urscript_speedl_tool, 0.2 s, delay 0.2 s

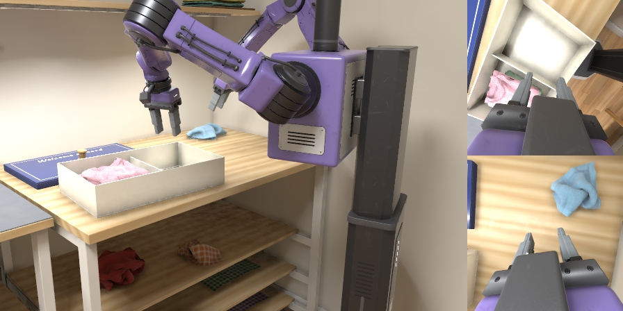R -65 291 1759, -40 89 23, 47 -2 88, 50. L -185 279 1262, 11 97 22, 89 0 -46, 50. Base. Camera 455, 0 27 96, 100 -1 0

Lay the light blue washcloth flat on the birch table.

speedl(in_tool([0.048, 0.088, 0.070, -0.28, 0.06, 0.50]), a=5) # right
rq_move(119) # right
speedl(in_tool([0.000, 0.000, 0.000, 0.00, 0.00, 0.00]), a=5) # left
rq_move(118) # left
set_base([0.000, 0.000, 0.00])
